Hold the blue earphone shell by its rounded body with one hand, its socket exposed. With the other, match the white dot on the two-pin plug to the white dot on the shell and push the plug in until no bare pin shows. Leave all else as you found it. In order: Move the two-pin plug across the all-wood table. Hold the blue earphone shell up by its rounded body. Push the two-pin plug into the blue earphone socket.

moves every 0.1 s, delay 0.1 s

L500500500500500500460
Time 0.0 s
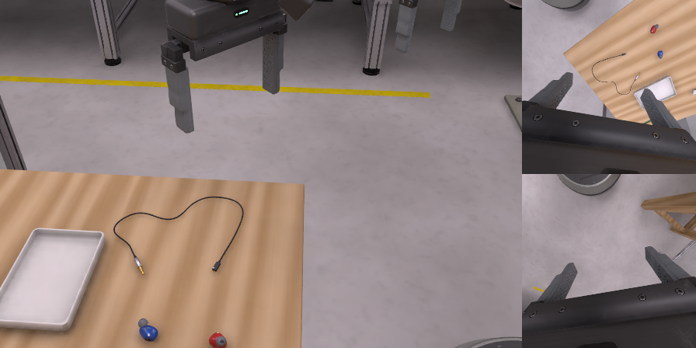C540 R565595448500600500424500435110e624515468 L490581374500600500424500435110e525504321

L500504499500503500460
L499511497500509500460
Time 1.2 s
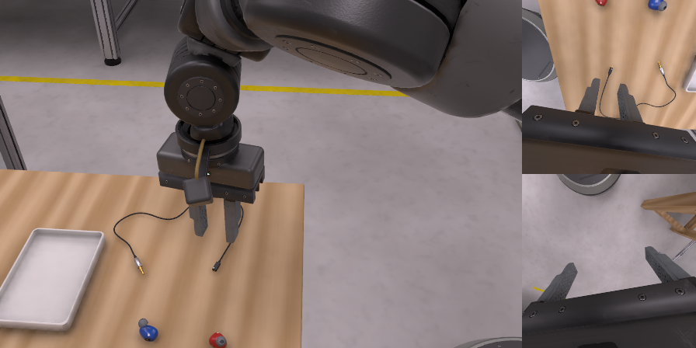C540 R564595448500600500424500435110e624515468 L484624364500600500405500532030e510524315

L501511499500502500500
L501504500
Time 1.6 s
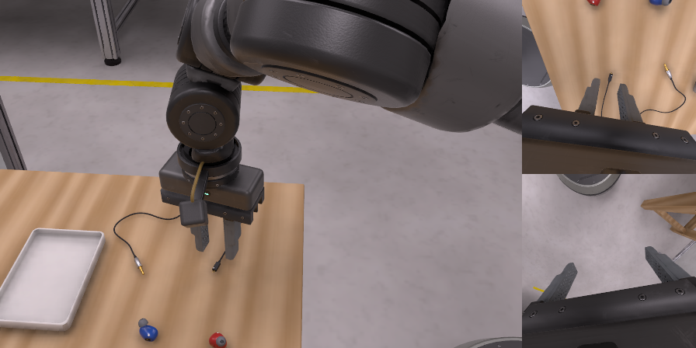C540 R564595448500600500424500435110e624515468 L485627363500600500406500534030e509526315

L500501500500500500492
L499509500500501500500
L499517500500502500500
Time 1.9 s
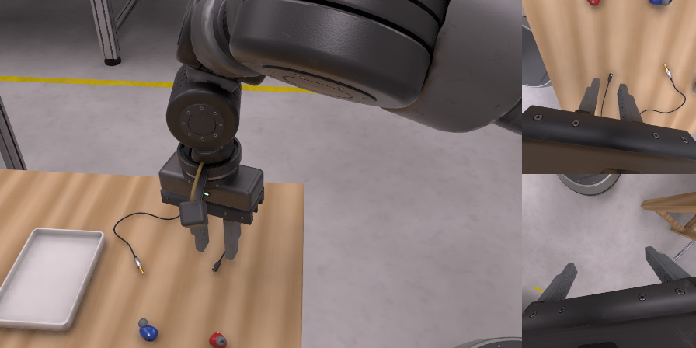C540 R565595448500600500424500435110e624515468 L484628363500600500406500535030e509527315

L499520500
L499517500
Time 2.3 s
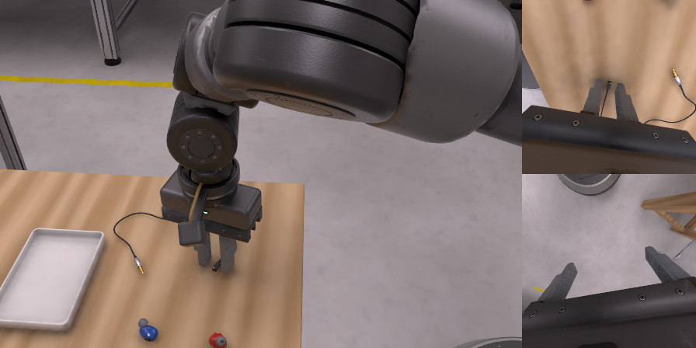C540 R564595448500600500424500435110e624515468 L484635363500600500407500536021e506530317

hold
hold
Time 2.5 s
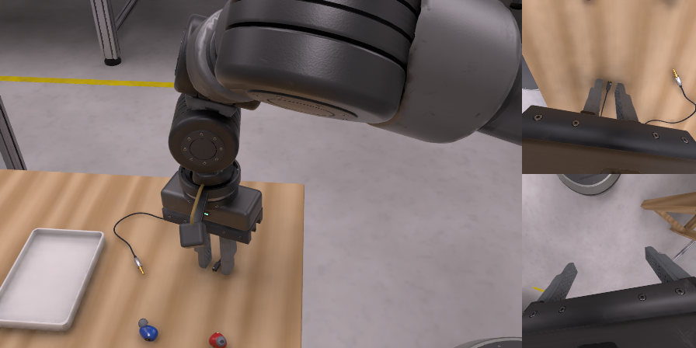C540 R565595448500600500424500435110e624515468 L484635363500600500407500536021e506530317

hold
hold
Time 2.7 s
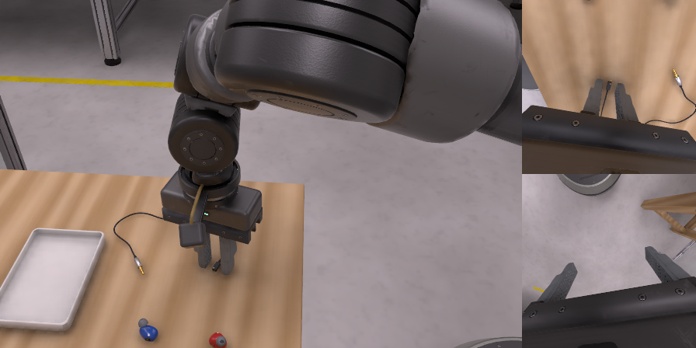C540 R565595448500600500424500435110e624515468 L484635363500600500407500536021e506530317

L501502500
L501500499
L501499499
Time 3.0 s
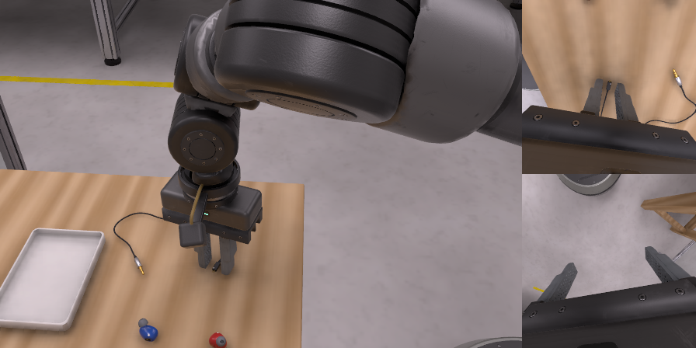C540 R565595448500600500424500435110e624515468 L484635363500600500407500536022e507530317

hold
hold
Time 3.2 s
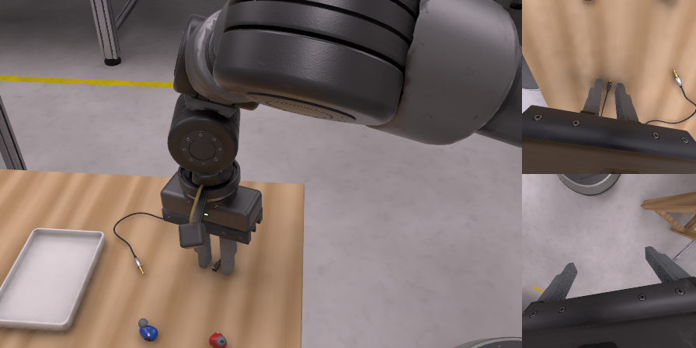C540 R564595448500600500424500435110e624515468 L484635363500600500407500536022e507530316

L500499500500500500478
hold
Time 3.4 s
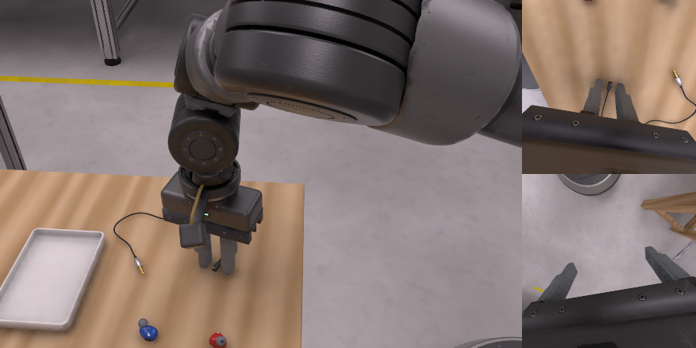C540 R565595448500600500424500435110e624515468 L484635363500600500407500536021e507530316

hold
hold
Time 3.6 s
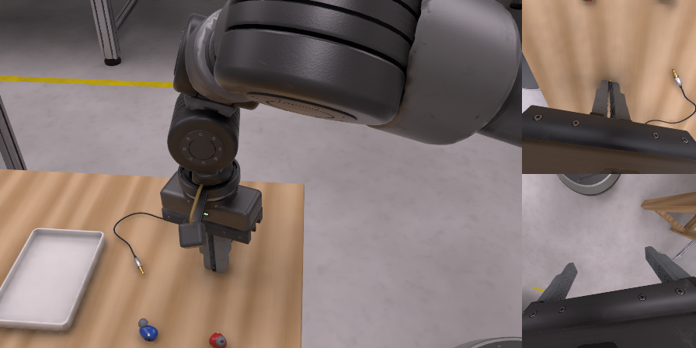C540 R564595448500600500424500435110e624515468 L484635363500600500407500536005e507530316

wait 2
L502497502500501500500
L504494504500503500500
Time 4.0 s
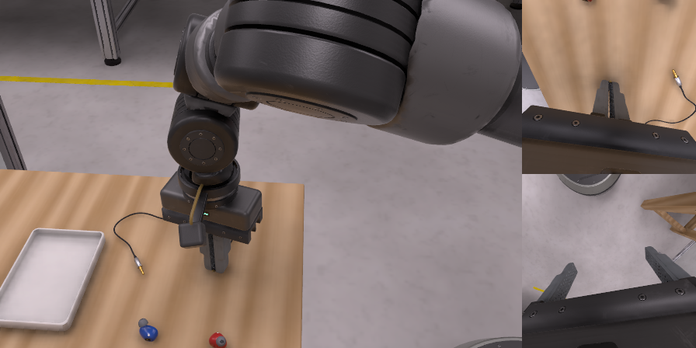C540 R564595448500600500424500435110e624515468 L484634363500600500407500536005e507530316

L510491510500509500500
L517490517500516500500
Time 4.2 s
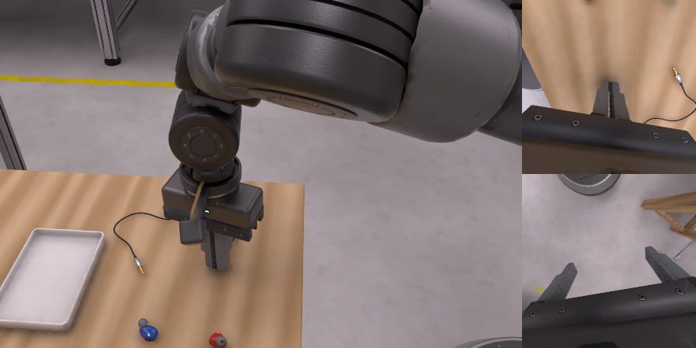C540 R564595448500600500424500435110e624515468 L485633364500600500408500539005e507528317

L524492525500523500500
L528496529500526500500
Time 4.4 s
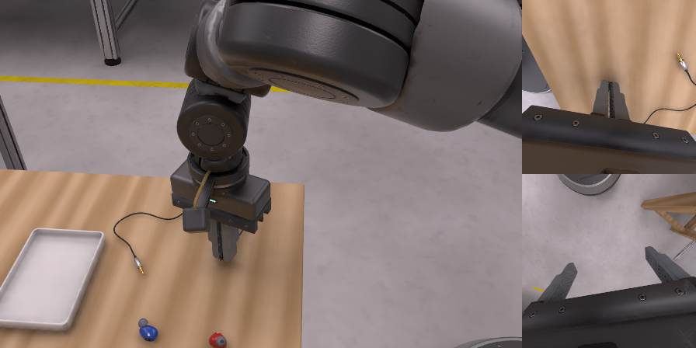C540 R564595448500600500424500435110e624515468 L489631368500600500414500550005e508526321

L528499532500524500500
L527501533500519500500
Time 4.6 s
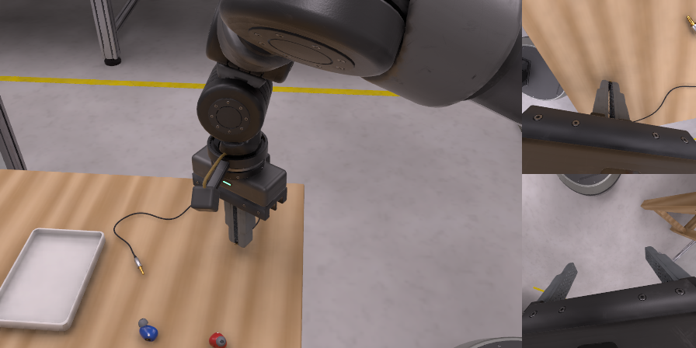C540 R565595448500600500424500435110e624515468 L495631374500600500424500565005e508523327

L525503531500515499500e498498530
L522505529501512499500e494506524
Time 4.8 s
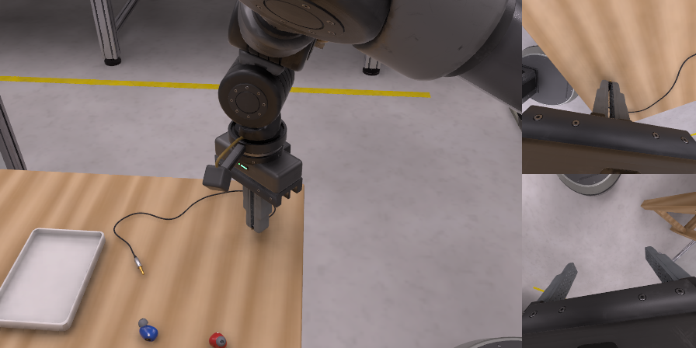C540 R564595448500600500424500435110e624515468 L500631381500600499433500574005e508522334

L517507522501508500500e494508519
L510508513501505500500e496506514
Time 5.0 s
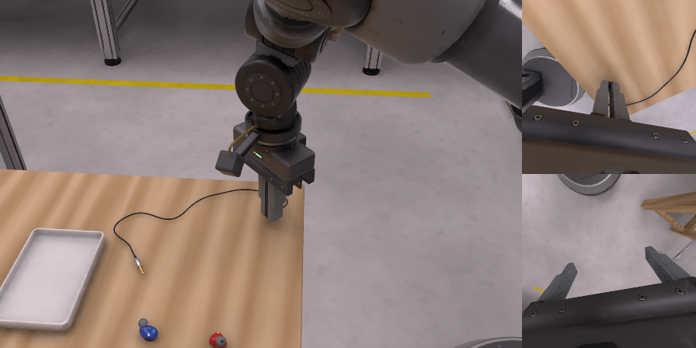C540 R565595448500600500424500435110e624514468 L504632387500600500439500579005e506524338

L505507506e498504508
L502504503e499502504
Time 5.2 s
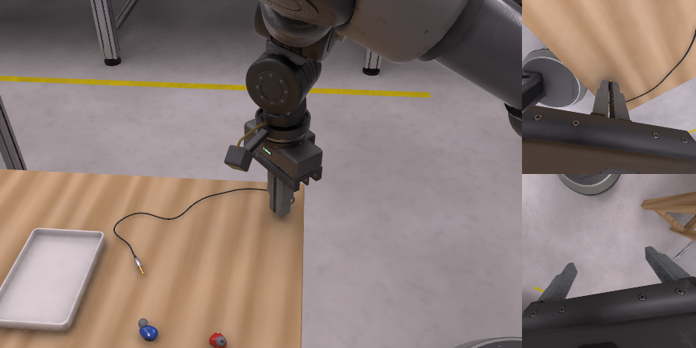C540 R564595448500600500424500435110e624515468 L506634389500600500442500581005e506525340

Le499502501
L500500500
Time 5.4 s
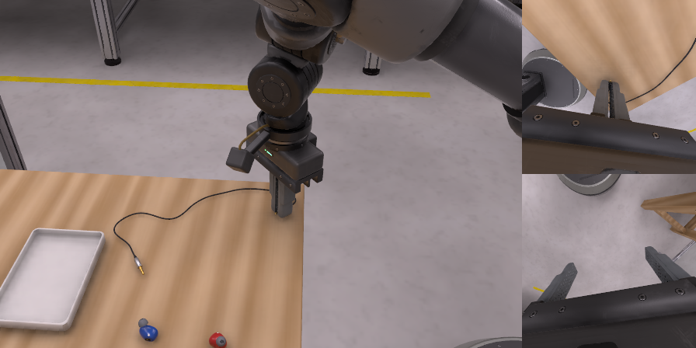C540 R564595448500600500424500435110e624515468 L506635389500600500442500581005e506525341

hold
hold
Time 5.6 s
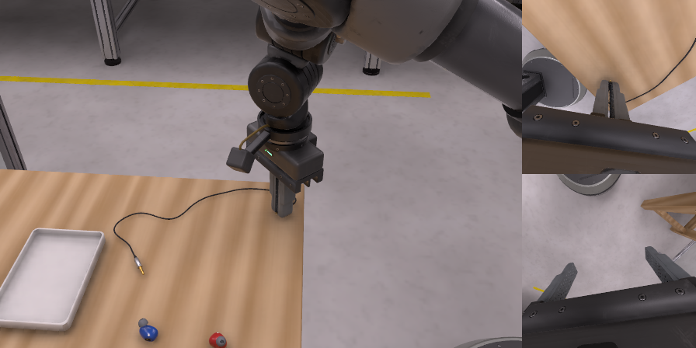C540 R564595448500600500424500435110e624515468 L506635389500600500442500581005e505525340

L500500500499500500517
hold
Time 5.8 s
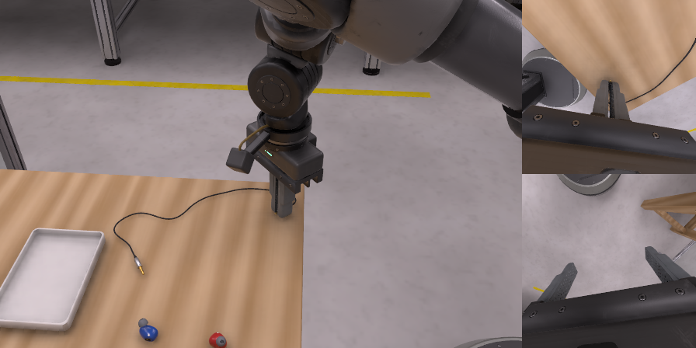C540 R564595448500600500424500435110e624515468 L506635389500600500442500581005e506525341

hold
hold
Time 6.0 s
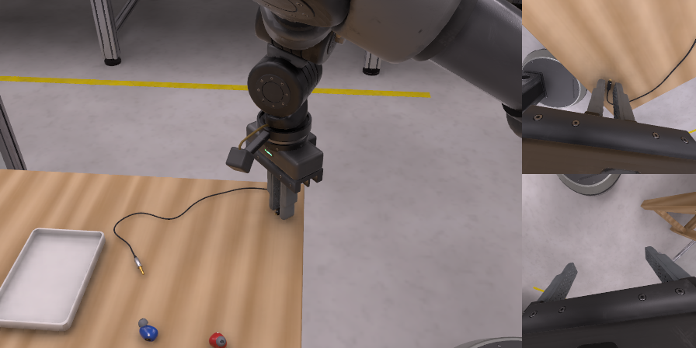C540 R564595448500600500424500435110e624515468 L506635389500600500442501581022e506525341

hold
hold
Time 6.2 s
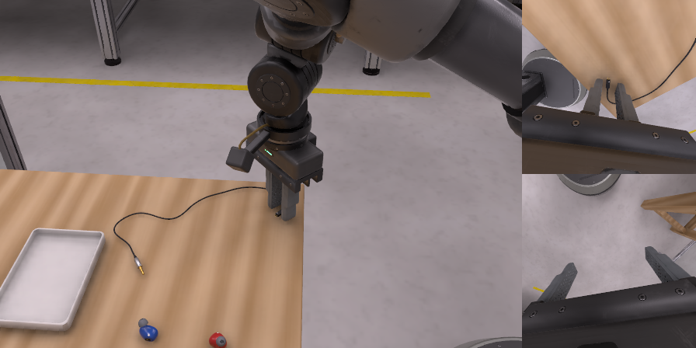C540 R564595448500600500424500435110e624515468 L506635389500600500442501581022e506525341

hold
hold
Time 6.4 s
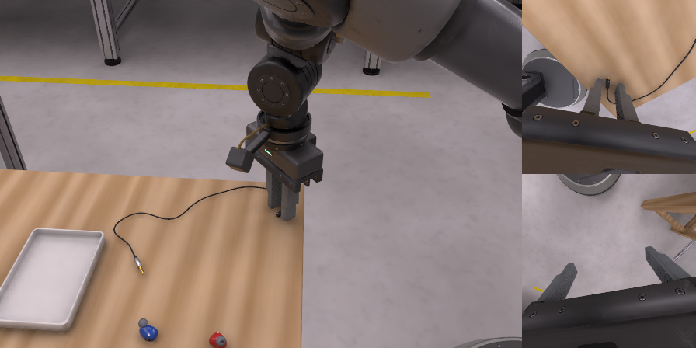C540 R564595448500600500424500435110e624515468 L506635389500600500442501581022e506525341

hold
R492502492497505503460e499502501 L500495500
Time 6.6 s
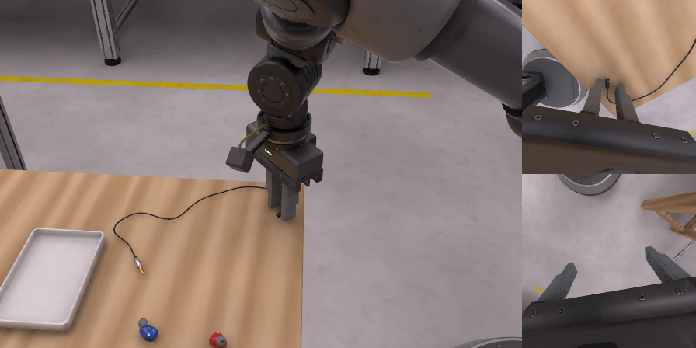C540 R564595448500600500424500435110e624515468 L506635389500600500442501581022e506525341

R483505482493512505460e497506503 L499490499500501500500
R471510470488519508460 L495482494501507500500
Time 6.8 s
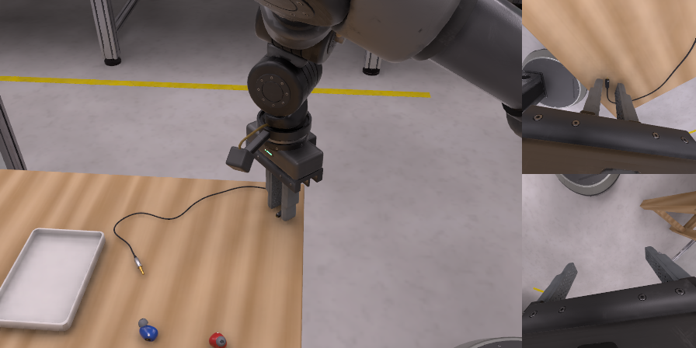C540 R562596446498600497421497438109e623516468 L506633389500600500442501581022e506524340

R462513461483525510460 L489477487501515500520
R457516457480528511460 L481477478500527500500
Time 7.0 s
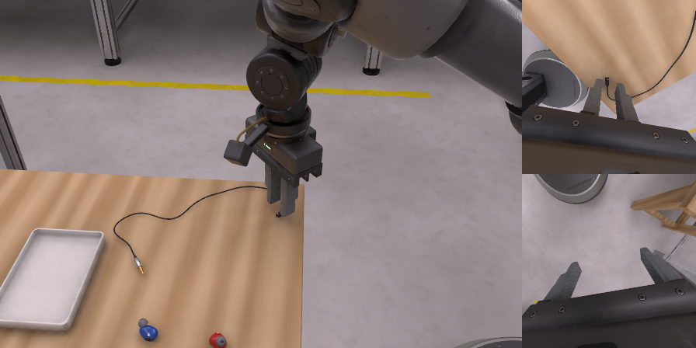C540 R556598440491599489414487451081e620521471 L505629388500600500447500585022e508522335

R457516458478529510460 L476481472500536500500
R458516459476528508470 L475488469500543499500
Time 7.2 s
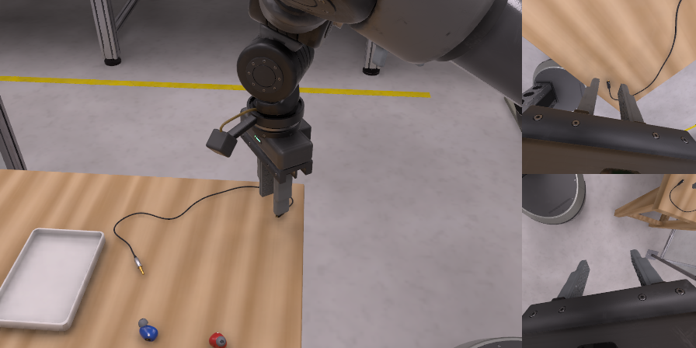C540 R547601431481596478407475472052e617530474 L500625383500600500465500594042e509521329

R460516460475527506500 L474494468500546499500
R461517461474526505500 L474497469499548500500
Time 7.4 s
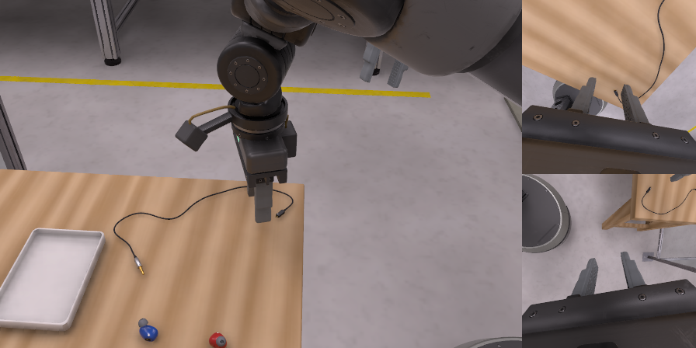C540 R539605423472590467405468495030e613539477 L495623376501600501495499600042e510521323

R462518462472525504500 L474498469499549500500
R464518463470524502500 L475497469499549500500
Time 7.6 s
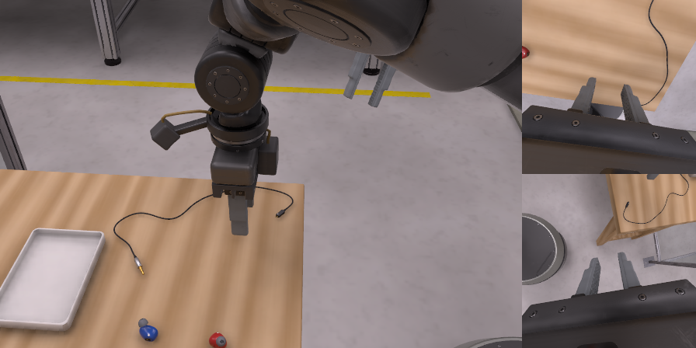C540 R532608415463583458407467517030e610550478 L490622370502600500528500596042e511521319

R465518465470523501500 L475497469499548500500
R466519466469521499500 L474497469499548500500
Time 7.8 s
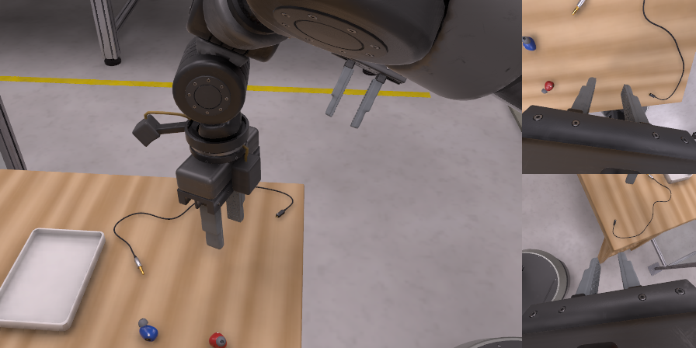C540 R524612407455572448412472539030e607563478 L485622364502600499559500581042e512521317

R468520467469519499500 L474497469499548500500
R470522470473514499500 L474498470499548500500
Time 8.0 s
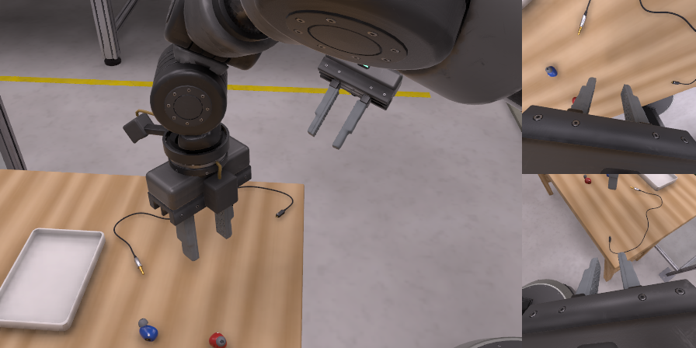C540 R518616400448561441418484555030e605576476 L480621357502600498582500557042e513520315

R473523472480510499500 L475499470499546500500
R478520478489505499500 L477504472499537500500
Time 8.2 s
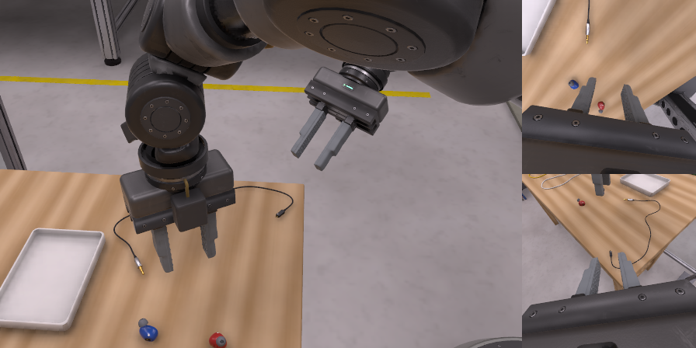C540 R512620394443551436424495564030e604586472 L474621351501600497596500527042e514519315

R485515484496502500500 L480510475500526500500
R492508492499501501500 L486513482500514500500
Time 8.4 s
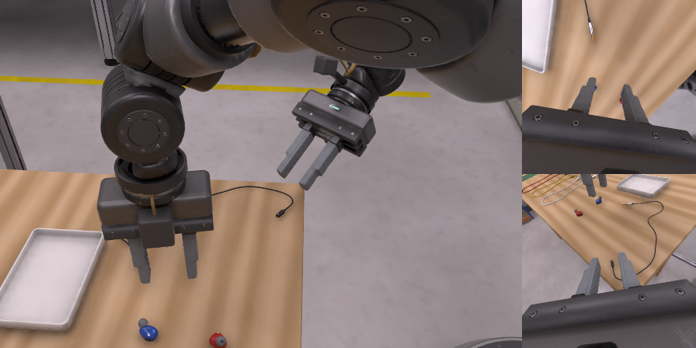C540 R508624390442548434425500567030e602589467 L470622346500600497600500504042e513520314

L491511489
L496506495
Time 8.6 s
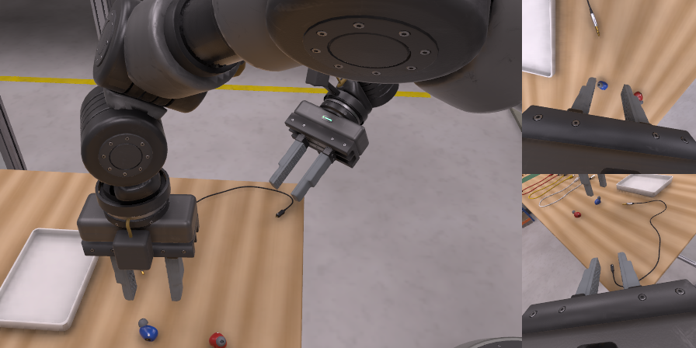C540 R506625388441547434426500567030e602590466 L467625342500600497600499496042e512522314

hold
R501500500
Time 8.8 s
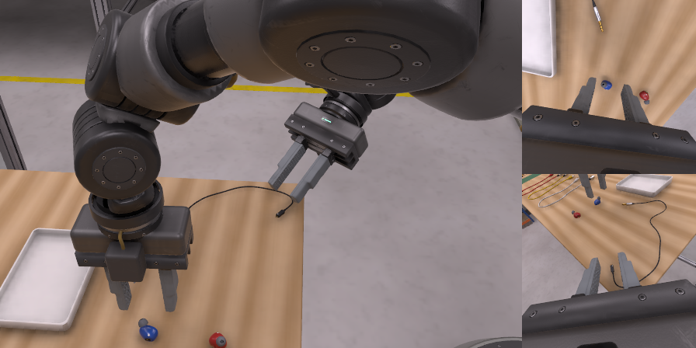C540 R506625389441547435426500567030e602590466 L466626341500600497600500496042e512523313

L500499500500501500500
hold
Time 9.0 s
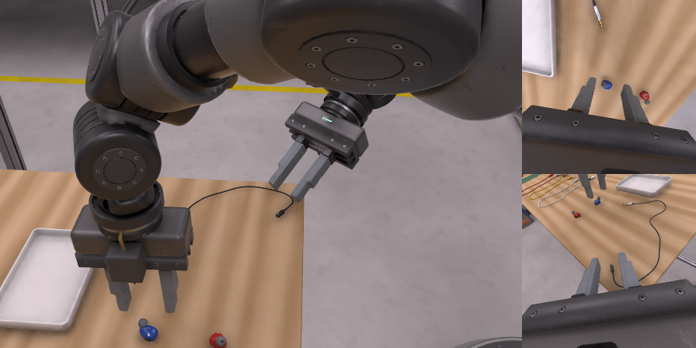C540 R506625389441547435426500567030e602590466 L466626341500600497600500496042e512523313

hold
L501500501
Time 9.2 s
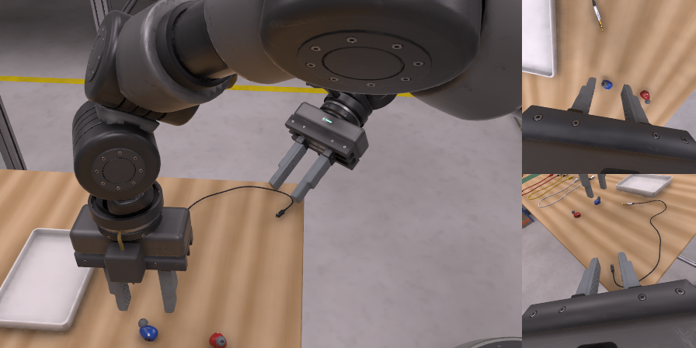C540 R506625389441547435426500567030e602590466 L466626341500600497600500495042e512522314

R499503499500500500494 L501503499500500500492
R498511497 L500509497500501500500
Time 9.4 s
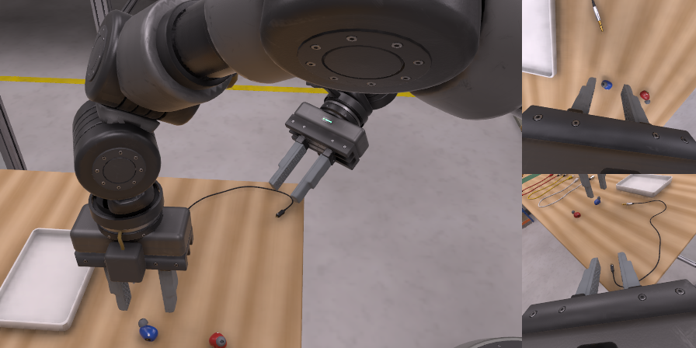C540 R506626389441547435426500567025e602590466 L466626341500600497600500495042e512523313

R497517496500499500500 L499515496
R498518497 L499519496500501500500
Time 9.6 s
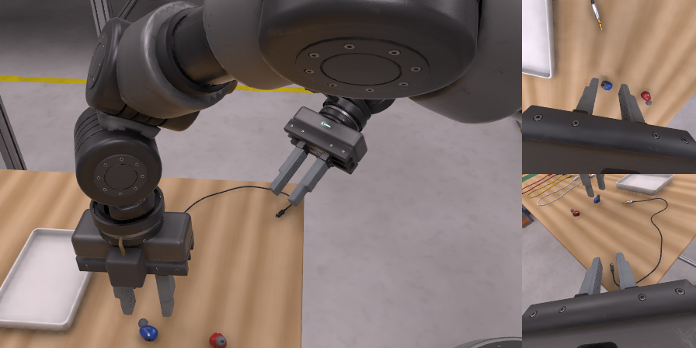C540 R506629388441547434426500567024e601592464 L466629340500600497600500494034e511524313

R499514499 L499517498
R500508500 L500511499
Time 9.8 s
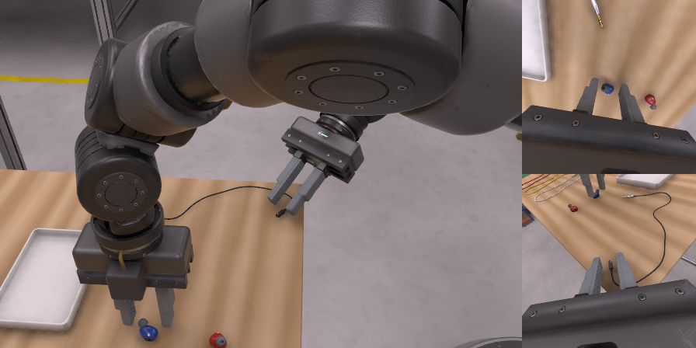C540 R505632387441547434425500566024e601594464 L466633340500600497600499493034e510527313

R501504500 L500505500
L501502500
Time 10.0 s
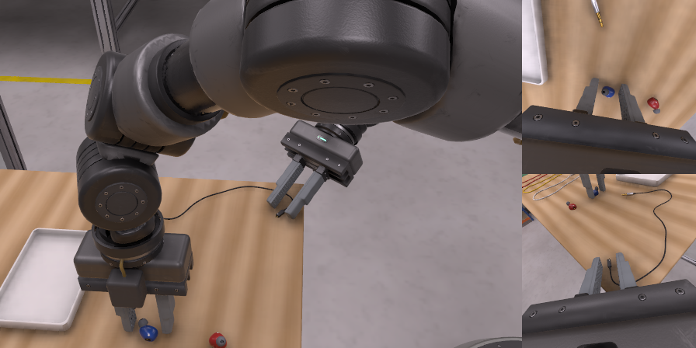C540 R505633387441546434425500567023e601594463 L466634340500600497600500493034e509527313

hold
hold
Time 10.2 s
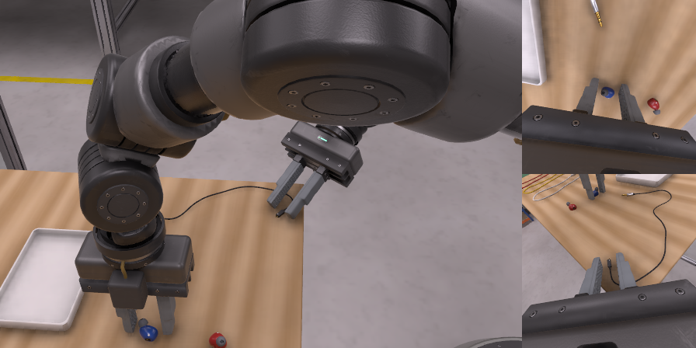C540 R505633387441546434425500567023e601595464 L466634340500600497600500493034e509528313

hold
R501501500
R501499500
hold
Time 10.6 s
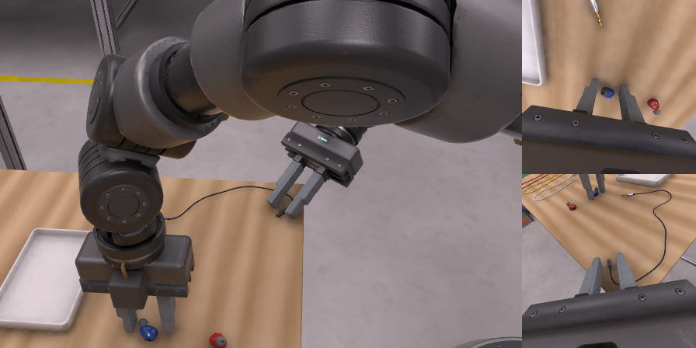C540 R505633387441546434425500567023e601594464 L466634340500600497600500493034e509528313

hold
hold
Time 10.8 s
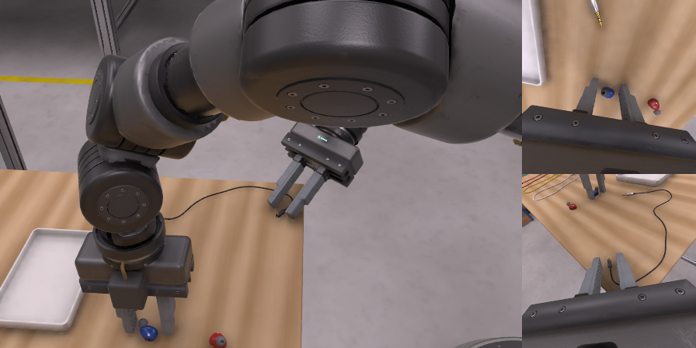C540 R505633387441547434425500567024e601594464 L466634340500600497600500493034e509528313

hold
R500499500500500500476 L500500500500500500466
hold
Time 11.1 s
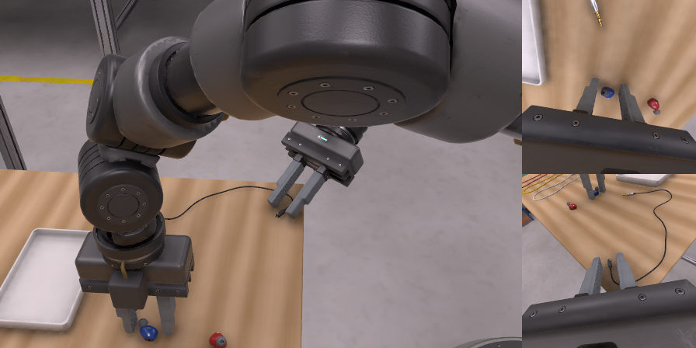C540 R505632387441547434425500567024e601594464 L466634340500600497600500493034e509528313

hold
hold
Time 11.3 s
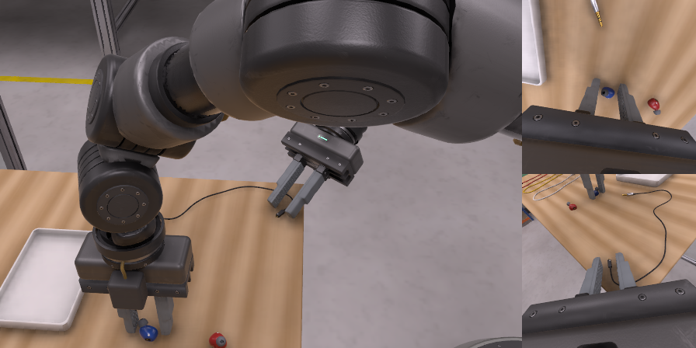C540 R505632387441547434425500567008e601594464 L466634340500600497600500493021e509528313

hold
hold
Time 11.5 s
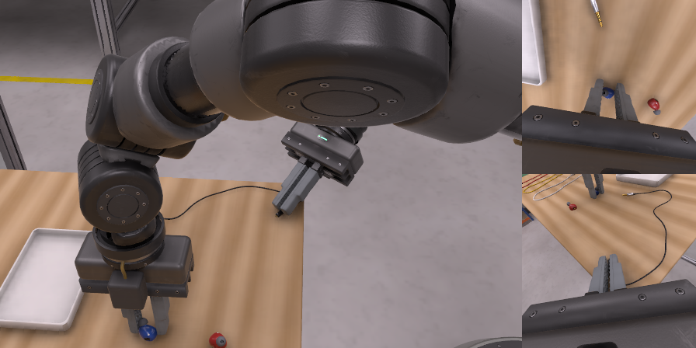C540 R505632387441547434425500567004e601594464 L466634340500600497600500493020e509528313

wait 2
R501499501 L501494501
R503498502500501500500 L501489501500498500500
